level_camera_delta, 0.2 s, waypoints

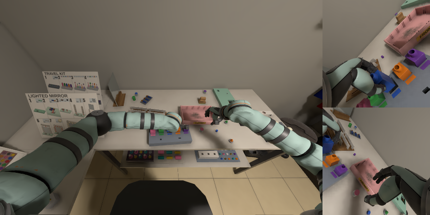R 272 490 361, 0 100 0, -16 0 99, 43, tips 12 11 105, 20 67 105, 6 67 105. L 51 569 373, 0 100 0, 7 0 -100, 27, tips 13 -20 104, 20 -59 106, 6 -59 105. Base. Head 0 45. Camera 673, 0 74 68, 100 0 0

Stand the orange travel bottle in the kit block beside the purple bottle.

R500500500500500500501t500500500i500500500m500500500 L502514499501502500485t500486497i499508498m500506497 B500500499
